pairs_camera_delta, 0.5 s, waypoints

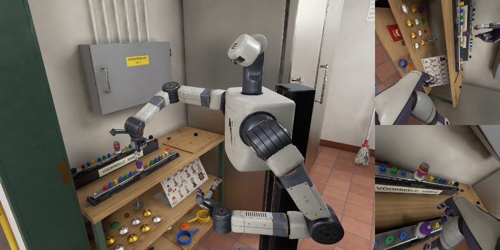R -263 154 1179, 5 94 35, -18 -33 93, 64, tips 15 -2 125, 19 98 126, 5 55 105, -10 40 66, -22 39 59. L 89 276 1014, 22 -57 79, 63 -53 -56, 96, tips 15 12 123, 21 -106 124, 4 -106 125, -13 -107 122, -28 -104 102. Base. Camera 662, -4 -94 -34

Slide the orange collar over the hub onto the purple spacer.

R: position x=+0 y=+0 z=+0 grip=+5 thumb thumb_x=+0 thumb_y=-8 thumb_z=-1 index index_x=-5 index_y=+4 index_z=-2 middle middle_x=+2 middle_y=-12 middle_z=-30 ring ring_x=+0 ring_y=+0 ring_z=+0 little little_x=+0 little_y=+0 little_z=-1 | L: position x=+0 y=+0 z=+0 | base forward=+0 left=+0 turn_left=+0.0
